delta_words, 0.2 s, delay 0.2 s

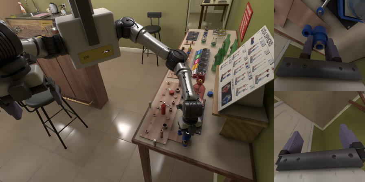R -301 266 287, 0 100 0, 90 0 44, 94. L 193 680 444, 0 100 0, 99 0 10, 33. Base. Camera 751, -7 65 76, 99 10 0

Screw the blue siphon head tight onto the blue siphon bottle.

R right 0 L right 4 up 66 away 8 ccw 5 close 3
